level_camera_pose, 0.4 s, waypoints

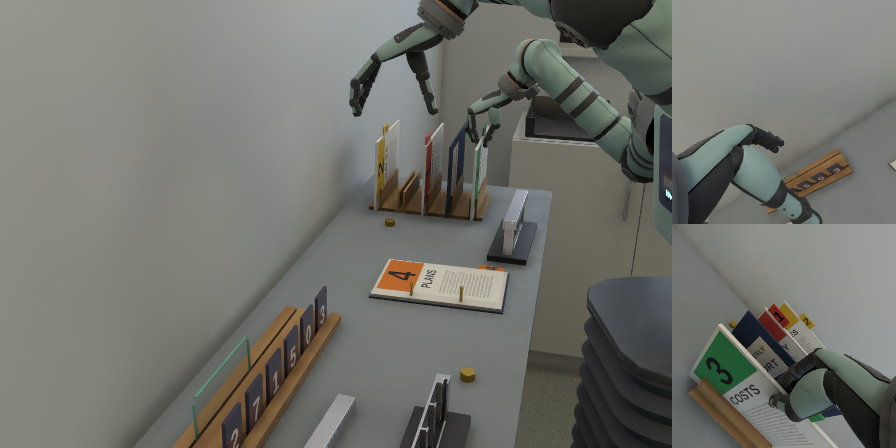R 305 426 1610, 0 100 1, -96 0 29, 0, tips 13 32 103, 18 43 105, 3 44 104. L 80 228 1042, 0 100 0, 100 0 -3, 81, tips 13 10 103, 18 -89 104, 3 -90 105. Base. Camera 571, 0 35 94, 100 -1 0
R576606652500600501404500529000t500500500i500500500m500500500 L520557510500600500600500497081t500500500i500500500m500500500 B500500500

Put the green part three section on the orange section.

R575593651501600498405502531000t506535477i497474484m501488492
